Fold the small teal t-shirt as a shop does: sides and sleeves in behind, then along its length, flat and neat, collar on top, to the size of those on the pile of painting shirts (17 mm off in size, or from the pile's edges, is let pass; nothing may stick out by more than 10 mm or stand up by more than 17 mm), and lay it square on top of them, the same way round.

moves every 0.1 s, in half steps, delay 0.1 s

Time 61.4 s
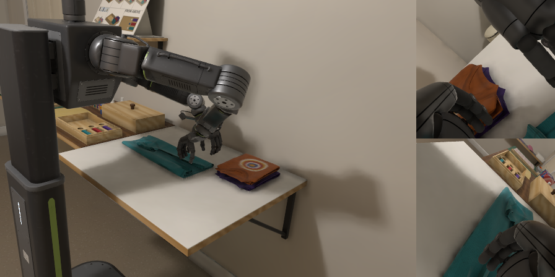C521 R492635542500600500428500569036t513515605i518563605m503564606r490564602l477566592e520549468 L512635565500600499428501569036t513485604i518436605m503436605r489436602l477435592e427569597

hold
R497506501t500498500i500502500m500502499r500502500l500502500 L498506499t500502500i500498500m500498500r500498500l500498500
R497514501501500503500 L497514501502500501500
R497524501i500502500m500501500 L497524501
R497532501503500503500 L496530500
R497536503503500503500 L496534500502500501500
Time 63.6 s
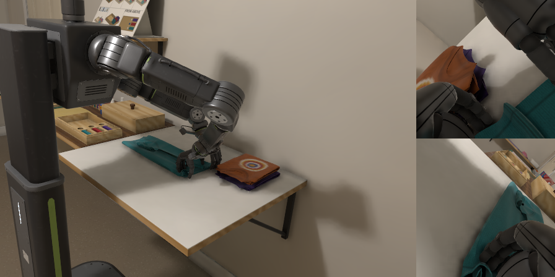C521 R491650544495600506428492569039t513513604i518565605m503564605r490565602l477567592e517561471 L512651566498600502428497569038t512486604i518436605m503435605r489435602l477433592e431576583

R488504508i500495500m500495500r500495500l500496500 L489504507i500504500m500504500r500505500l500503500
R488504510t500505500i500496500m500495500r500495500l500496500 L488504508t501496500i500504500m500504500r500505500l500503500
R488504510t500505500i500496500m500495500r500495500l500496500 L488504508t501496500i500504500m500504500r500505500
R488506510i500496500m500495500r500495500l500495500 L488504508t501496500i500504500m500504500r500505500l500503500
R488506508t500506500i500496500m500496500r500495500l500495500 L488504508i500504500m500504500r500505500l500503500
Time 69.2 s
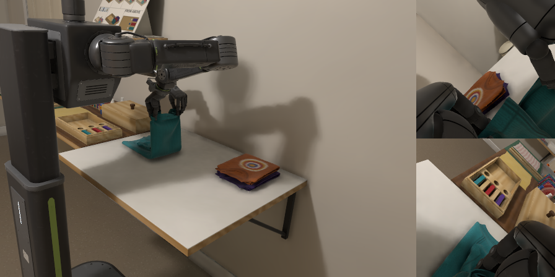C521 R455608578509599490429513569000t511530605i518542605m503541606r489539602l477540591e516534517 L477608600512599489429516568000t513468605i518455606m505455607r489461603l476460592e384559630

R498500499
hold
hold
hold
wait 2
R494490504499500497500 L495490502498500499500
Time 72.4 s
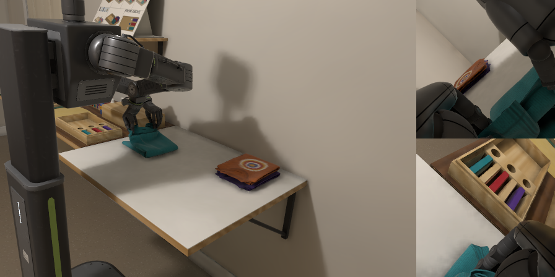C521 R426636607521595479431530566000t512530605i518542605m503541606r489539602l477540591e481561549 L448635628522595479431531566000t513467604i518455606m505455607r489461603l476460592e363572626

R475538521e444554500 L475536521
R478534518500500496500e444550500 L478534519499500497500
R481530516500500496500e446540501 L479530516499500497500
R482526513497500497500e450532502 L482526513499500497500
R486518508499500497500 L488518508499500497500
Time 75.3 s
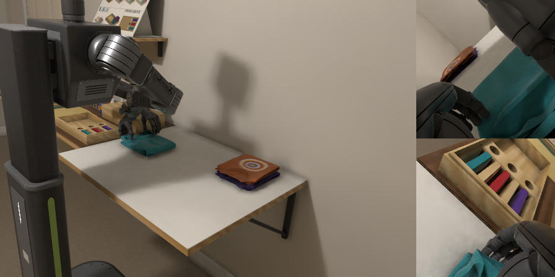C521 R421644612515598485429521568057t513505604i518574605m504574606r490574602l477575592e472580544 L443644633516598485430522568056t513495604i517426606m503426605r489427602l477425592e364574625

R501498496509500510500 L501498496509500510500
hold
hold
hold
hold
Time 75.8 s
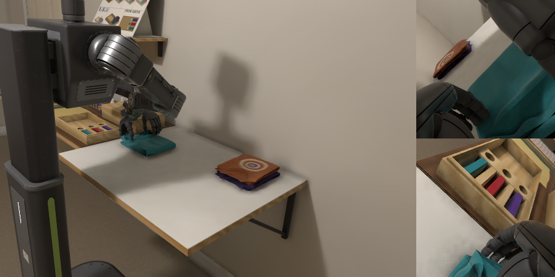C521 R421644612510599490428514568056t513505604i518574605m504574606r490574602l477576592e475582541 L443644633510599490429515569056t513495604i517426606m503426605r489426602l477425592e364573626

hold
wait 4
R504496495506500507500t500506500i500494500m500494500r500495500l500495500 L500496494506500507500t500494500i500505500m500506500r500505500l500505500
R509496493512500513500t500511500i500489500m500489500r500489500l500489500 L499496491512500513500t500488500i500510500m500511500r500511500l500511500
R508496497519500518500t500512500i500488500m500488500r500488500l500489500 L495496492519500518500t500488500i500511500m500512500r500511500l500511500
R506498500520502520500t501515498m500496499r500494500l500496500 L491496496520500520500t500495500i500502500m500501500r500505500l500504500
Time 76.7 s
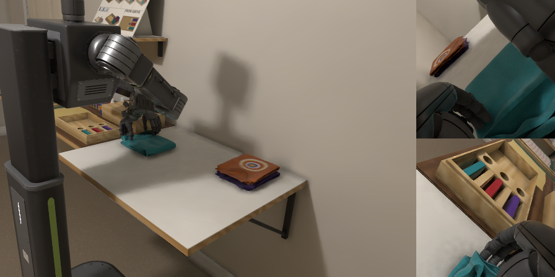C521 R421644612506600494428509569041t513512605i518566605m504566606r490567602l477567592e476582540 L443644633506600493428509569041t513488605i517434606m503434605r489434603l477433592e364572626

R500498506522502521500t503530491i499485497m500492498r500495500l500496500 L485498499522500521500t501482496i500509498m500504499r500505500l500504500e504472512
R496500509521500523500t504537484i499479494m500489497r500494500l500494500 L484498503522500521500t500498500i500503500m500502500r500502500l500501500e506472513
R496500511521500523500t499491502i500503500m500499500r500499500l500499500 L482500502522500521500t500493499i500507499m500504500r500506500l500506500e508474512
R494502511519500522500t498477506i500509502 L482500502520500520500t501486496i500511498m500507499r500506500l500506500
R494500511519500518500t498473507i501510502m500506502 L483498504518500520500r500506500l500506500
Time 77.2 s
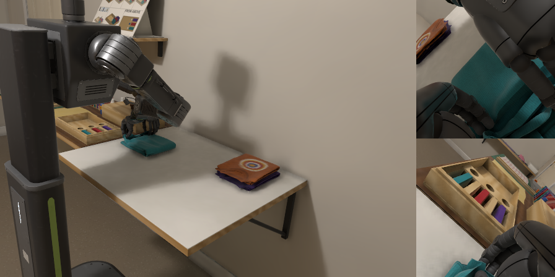C521 R421644614492599507428489569011t514533601i517556604m504557604r490560603l477561592e479587534 L440644634492599508428489569022t513476603i517443605m503440605r489442603l477440592e364567629

Rt499489502i500503501m500502501 L488498504t500495499i500504500r500505500l500505500
R497500503508500507500t500499500 Lt499504502m500502500r500505500l500505500
Lt499507503l500504500
Lt499506502i500499501m500501501r500503500l500503500
Rt500501500 Lm500501501r500502500l500502500
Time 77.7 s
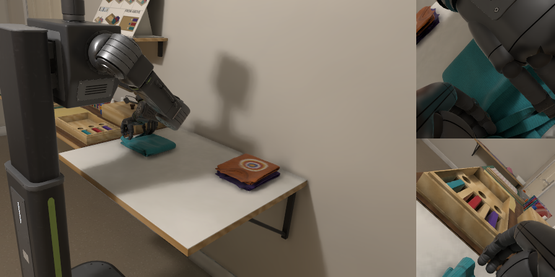C521 R420644616485598514429479568031t513517604i517561606m504561605r490561603l477563592e479589532 L438644635485598514429480568010t513470603i517449604m503446604r489449603l477448592e365565630

Rt500501500 Lr500502500l500502500
Lt500502501m500501500
Lr500502500
Ll500501500
Lm500501500
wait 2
R498498499502500501500t500498500i500502500m500502500r500502500l500502500 L497498503502500501500
R497498501 L493496506503500503500t500502500i500498500m500498500r500497500l500497500
R495498502503500503500 L492496510505500504500t500506500i500493500m500493500r500492500l500492500
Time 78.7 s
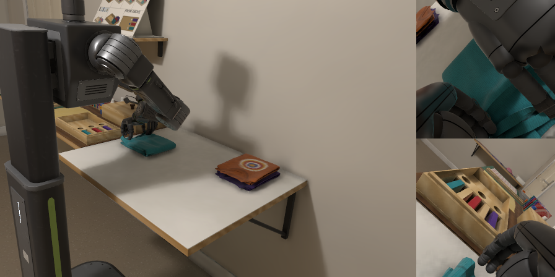C521 R420644616485598514429479568031t513518604i517561606m504561605r490562603l477563592e478589532 L438644635485598514430480568013t513474604i517448605m503448605r489453603l476451592e365565630

R492500503 L490496509t500509500i500490500m500491500r500487500l500489500
R490502503503502503500 L490500509505500504500t500508500m500492500r501491499l500491500
R490504505503502503500 L489502507r500492500l501492500
R490504505505500504500 L492504505503500503500r500495500
R490506505 L492506503503500503500
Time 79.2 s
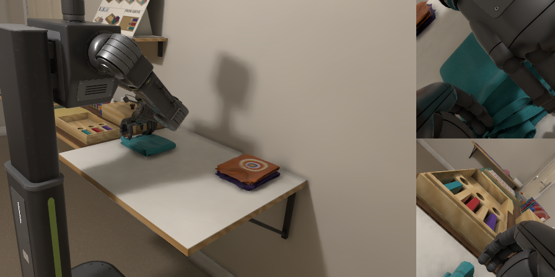C521 R418645617483597516430477568034t513516604i517563606m504563605r490563603l477565592e477590532 L436644637483597517430476567033t512483604i517438605m503438605r490440602l477438592e365564630

R490506503 L494510504
R493508502 L495510502
R496508500 L496512500
R496508499 L497510501
R496508499 L498510499
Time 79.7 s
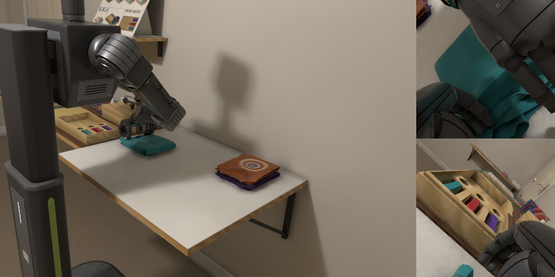C521 R416646618481597518430474567034t513516604i517563606m504563605r490563603l477565592e475590533 L435646638481597518430474567034t512484604i517438605m503437605r489437602l477436592e365565630

R497506497 L498508499
R499504497 L499506497
hold
hold
Li500499501m500500501
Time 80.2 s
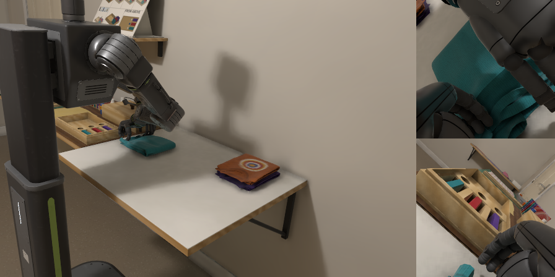C521 R416648619482597518430475567034t513516604i517563606m504563605r490563603l477565592e474591533 L435647638482597518430475567034t512484604i517438605m503437605r489437602l477436592e365565629

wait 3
R498484499502500501500t500498500i500502500m500502500r500502500l500503500 L498488499t500502500i501496500m500497500r500498500l500497500
R498468499t500496500i500503500m500503500r500503500 L499474497t500503500i501494500m500495500r500497500
R499452497 L499458497
R502442494500502500500 L501448496i500496500m500498500
R509438488497504497500t500499500 L503442493502496501500i499500500
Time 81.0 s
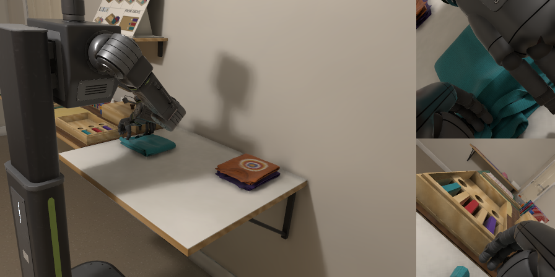C521 R416644619481597518430474567040t512513604i517565606m503565605r490566603l477567592e475590533 L434645639482597518430474567040t512486604i518433606m503434606r489434602l477433592e364564630

R515438482493506495500t500501500 L504442489500490500500i499502500m500501500
R523440474490508492500t500501500 L509442486500482500500
R532444467487510489500 L513446483500474500500
R542448458482514485500 L516448480500466500500e491472507
R553454451481516482500 L517452477500460500500
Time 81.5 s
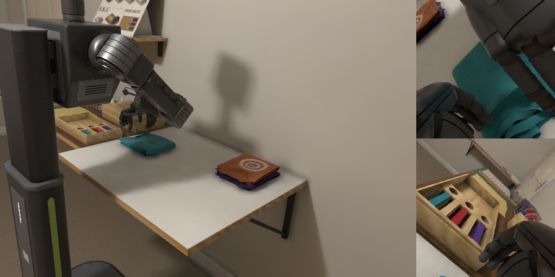C521 R419633616486598514432480571040t513513604i517566606m503566605r490566603l477567592e482587532 L435634637480597517425474561040t512487604i517434606m503434606r489434602l477433592e361559631

R560460448479518481500 L519456473500456500500
R565464446477518481500e549468482 L518460470500452500500
R567468446477518481500e549466482 L518462468499452502500
R569470447478518483500 L518464468499452502500
R571474448482518487500 L516466468499454502500
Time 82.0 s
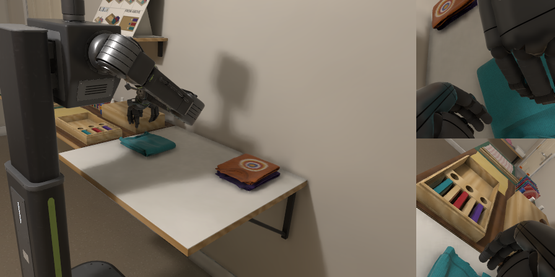C521 R431625606498600502439497580040t513513604i517566606m503566605r490566603l477567592e492582528 L439626632476597510411474537040t512487604i517434606m503434606r489434602l477433592e359555632

R570476450483518489500 L516468470501456503500
R570478451485516490500 L514472469501458503500
R566480454485516490500 L513474471501458503500
R565482458486514492500 L511474470499460504500
R562482461487514495500 L511476472499464504500
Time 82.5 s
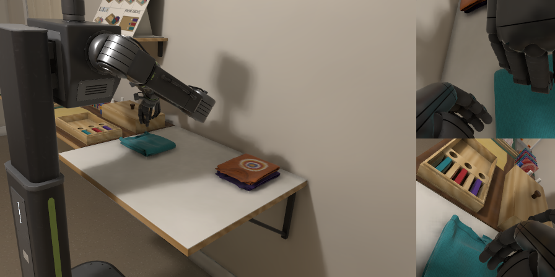C521 R445621596506599491450511586040t513513604i517566606m503566605r490566603l477567592e500577522 L442620627472596503404472510040t512487604i517434606m503434606r489434602l477433592e360553632

R558484464489512496500 L508478473500468504500
R553486467491512496500e533468474 L507480475501470503500
R547488471493510495500e535458481 L507482477501474503500
R541490477493508495500e530462483 L505486481499478502500
R528492483494506498500e519474490 L503490486499484502500
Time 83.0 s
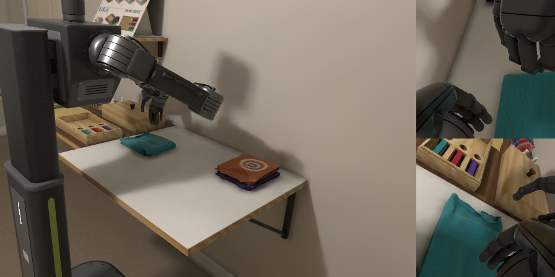C521 R456618590508598483458518589040t513513604i517566606m503566605r490566603l477567592e507572516 L443616622470595496405470488040t512487604i517434606m503434606r489434602l477433592e362553633

hold
hold
R501498496500500500500
hold
hold
hold
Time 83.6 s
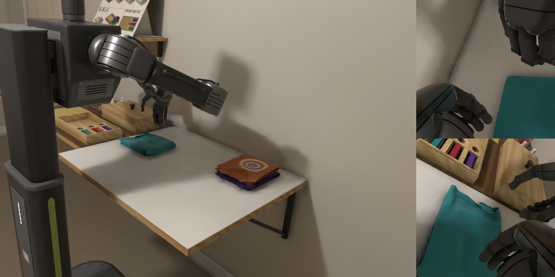C521 R459617588509598481460521589040t513513604i517566606m503566605r490566603l477567592e509569515 L444615620470595494407469482040t512487604i517434606m503434606r489434602l477433592e362553633

B498496506
B496489516
B493480528
B491473538
B488465548
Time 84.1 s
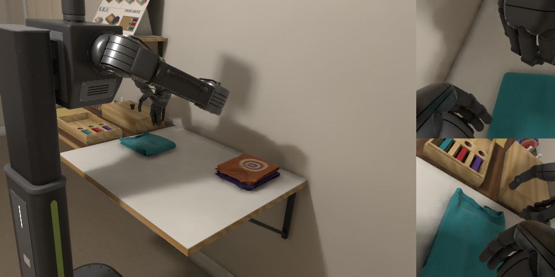C521 R457617586510598481455521587040t513513604i517566606m503566605r490566603l477567592e511569515 L440615618470595492408469476040t512487604i517434606m503434606r489434602l477433592e359553627

B487459557
B485453566
B484449572
B483445577
B483443580
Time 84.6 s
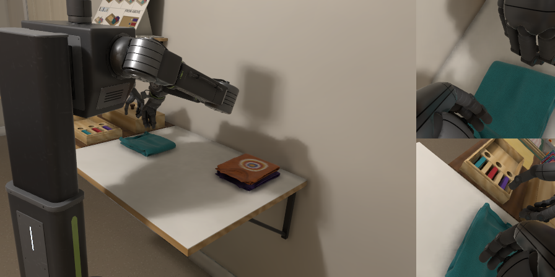C521 R451617577514598484436521574040t513513604i517566606m503566605r490566603l477567592e519569520 L427615604473595486416469456040t512487604i517434606m503434606r489434602l477433592e347553597

R501500498 B482442581
B482442581
B483443579
B484446575
B485451570
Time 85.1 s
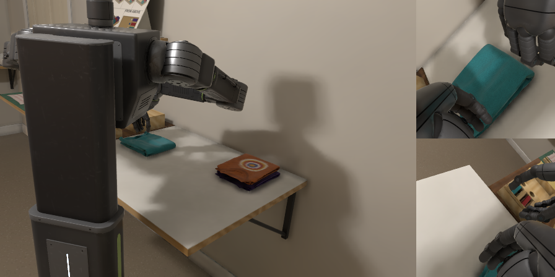C521 R447617564518598489418521553040t513513604i517566606m503566605r490566603l477567592e528569530 L416615583478595478432469433040t512487604i517434606m503434606r489434602l477433592e341553553

B486456563
B487461554
B489468545
B492476534
B494484523
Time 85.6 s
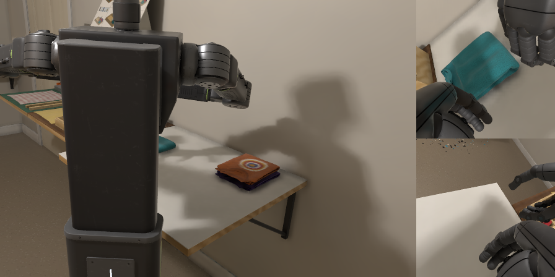C521 R446617555519598493409521535040t513513604i517566606m503566605r490566603l477567592e532569538 L412615567483595474447469421040t512487604i517434606m503434606r489434602l477433592e345553520

B497492511
hold
hold
hold
hold
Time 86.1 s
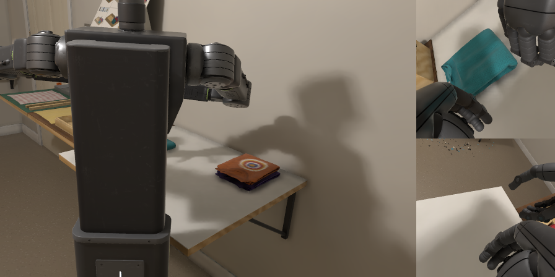C521 R446617554520598493408521532040t513513604i517566606m503566605r490566603l477567592e533569540 L411615565484595474449469419040t512487604i517434606m503434606r489434602l477433592e347553514

hold
R508502507501502503500i500499500r500497500l500497500 L509500499503494499500t500497501i500503500m500503500r500503500l500502500
R511504517500502504500t500508499i500495499m500498499 L516504504504488500500t501493499i500505499m500502499
R516508525500504504500t500502500i500497500m500497500l500499500 L522508508507480498500t500498500i500502500m500502500l500500499
R520508531502506507500t501507499i500496499l500499500 L528510511509476499500m500501500l500501500
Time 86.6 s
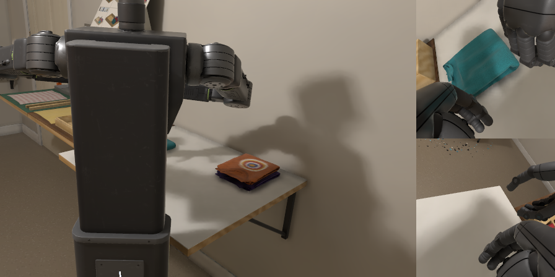C521 R446618555518598493408520533034t513517604i517563605m504565605r490563603l477565592e534569540 L413615565485595474452470417033t513483604i517438605m503436605r489436602l477435592e347553514

R525510537502506507500t501515497i500492499m500495499 L530512511511472498500
R526510540501506509500t500498500i500501500m500499500 L534512511513470499500
R528512545501508509500m500501500 L536514512513468499500
R529514547503508510500 L540514513514466497500
R530514550502508511500 L542516514516464497500
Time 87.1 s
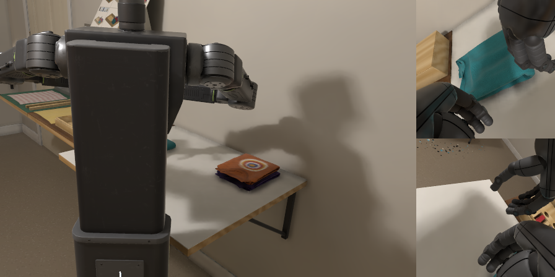C521 R451620563513599493408515537031t513518604i517562605m504562605r490563603l477564592e538570538 L419618568490597479469477408035t512484604i517437606m503437605r489437602l477435592e350557517

R532516552502508511500 L544518514516462497500
R533516553502508511500 L543518516516460497500
R533516555502510511500 L546518515516460497500e547522533
R535516556502510511500 L547518516516460497500e552510539
R535516556504510512500 L547518516518458498500e557504543
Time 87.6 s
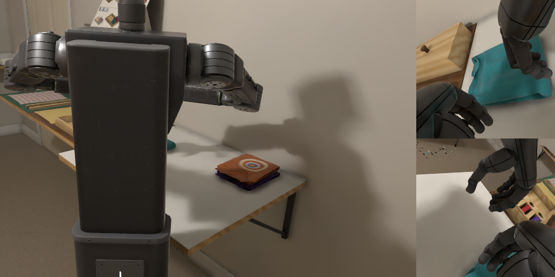C521 R456623574505600493410508542034t513516604i517563605m503563605r490563603l477564592e542571535 L427622572497599487494487401035t512484604i517437606m503437605r489437602l477435592e358563522

R534516558504510512500 L547518518518458498500e561502542
R536516558504510512500 L547518516518458496500e565502542
R534516558502510511500 L547520516517458496500e573480551
R535518556502510511500 L547520516516458497500e586454562
R533516555502510511500 L546518515516460497500e595434566
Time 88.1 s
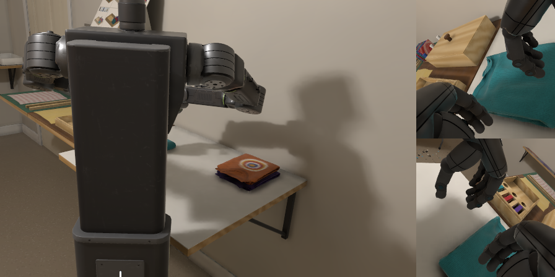C521 R463627585497600494412500548034t513516604i517563605m503563605r490563603l477564592e544572534 L437626575501600498522497402035t512484604i517437606m503437605r489437602l477435592e369563530

R533516555502510511500 L543516516516460497500e603432560
R532514552502508511500 L540514517516462497500e608442549
R530514550502508511500 L539514517515462499500e609450539
R527514547503508510500 L537514516515464499500e605458529
R526514544503508510500 L536514513515466499500e606470521
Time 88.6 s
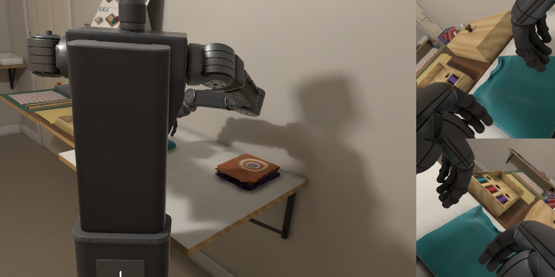C521 R469630596489599495415493553034t513516604i517563605m503563605r490563603l477564592e543573533 L445630579502600508546506412035t512484604i517437606m503437605r489437602l477435592e388552541

R523512541503508510500 L534512513513468499500e596480513
R522510538503506508500 L532510512511470498500e585488506
R519508535503506508500 L528510511511474498500e572494502
R517508530502506505500 L525508507509478499500e565498499
Le548498499
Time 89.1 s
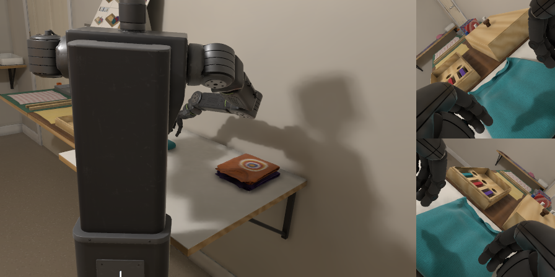C521 R473632604483598497418487556034t513516604i517563605m503563605r490563603l477564592e541575533 L452632582500599516563513424035t512484604i517437606m503437605r489437602l477435592e406547544

L508502501504492500500
hold
hold
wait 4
R496498499 L497498497
hold
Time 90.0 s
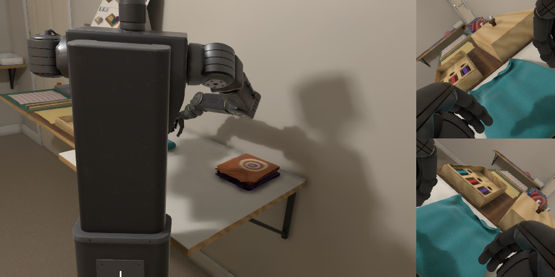C521 R474633606482598498419486557034t513516604i517563605m503563605r490563603l477564592e539576534 L454633583500598519567514427035t512484604i517437606m503437605r489437602l477435592e412547544

hold
hold
hold
R497504497 L496506499
R499512497501500503500 L496514499
R499520497 L496522499501500503500
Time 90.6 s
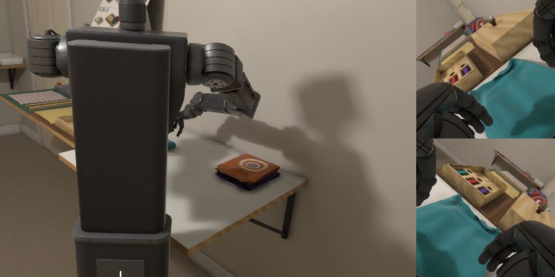C521 R474633606482598498419486557034t513516604i517563605m503563605r490563603l477564592e539576534 L453633583500598519567514427035t512484604i517437606m503437605r489437602l477435592e412547544

R499526497503500503500 L499526497
R496530499 L499532497503500503500
R498534499503500503500 L499536497e507540492
R499538497503500503500 L498538499503500503500e508544490
R499538497503500503500 L499538497503500503500e511544489
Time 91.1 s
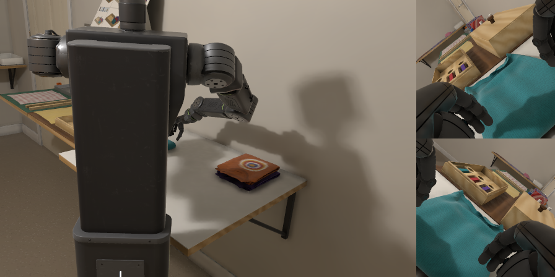C521 R474638607480598499420484557034t513516604i517563605m504563605r490563603l477564592e537579533 L453638583498598520567516427035t512484604i517437606m503437605r489437602l477435592e413552543

R498538499504500501500 L499538497e509544488
R499538497504500501500 L499538497506500502500e509542486
R498536499504500501500 L499536497e511542487
R499532497503500503500 L499534497503500503500e509540486
R499530497503500503500 L496530499503500503500e507536488
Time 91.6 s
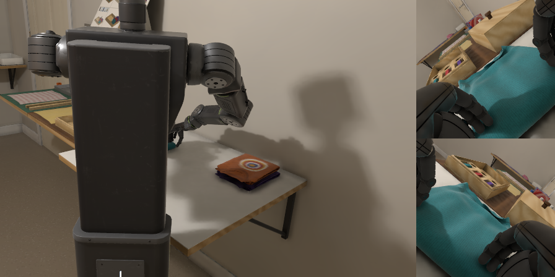C521 R474646607478598501420481557034t513516604i517563605m504563605r490563603l477564592e532583532 L453646583496598522566519428035t512484604i517437606m503437605r489437602l477435592e415560541

R499526497 L496524499e504532489
L497516497
hold
Rt500500501 Li500501499
Lm500501500
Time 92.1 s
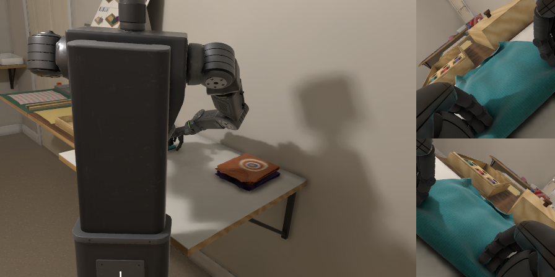C521 R474650607476597502420479556034t512516604i517563605m504563605r490563603l477564592e529585531 L453650583495597523566521428034t513483604i517437606m503437605r489437602l477435592e416564539

Rm500500501
R499508497 Li501501500
Rt500502500i500498500m500498500r500497500l500498500 Lt500499500i500502500m500503500r500503500l500501500
R496508500503500503500t500505500i500496500m500495500r500494500l500496500 L495508502503500503500t500497500i500504500m500505500r500505500l500503500
R492506503506500507500i500496500m500495500l500496500 L492508505506500507500m500505500r500505500e520500497
R490506505507500509500i500496500m500495500r500494500l500495500 L489506507507500509500t500497501i500504501m500505500r500505500l500503500e524496498
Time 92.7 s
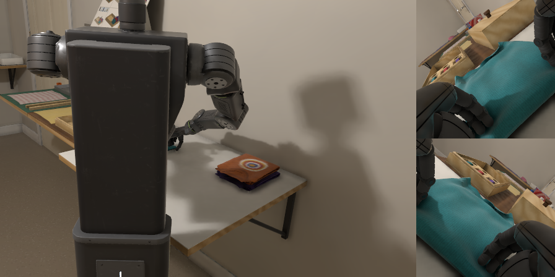C521 R474650607476597503420479556029t513519604i517560605m504560605r490559603l477561592e529585531 L453650583494597524566521428030t513482604i518440605m504440605r489440602l477437592e416565539

R489504507507500509500t500504500i500496500m500495500r500494500l500495500 L486506508507500509500t500497501i500504501m500505500r500505500l500504500e526492499
R489502507507500509500t500504500i500496500m500495500r500494500l500495500 L486504508507500509500t500497500i500504500m500505500r500505500e524494498
R489502507507500509500i500496500m500495500r500494500l500494500 L486504510507498509500t499496500i500507500m500505500r500505500l500504500e525496497
R489500507508500507500t500503500i500496500m500495500r500494499l500494500 L488502508509500510500t499497500i500506500m500505500r500505500l500505500e527496495
R490500505508500507500t499504500i500496500m500496500r500494499l500494500 L489500507507500509500t499497500i500506500m500505500r500505500l500506500e523496496
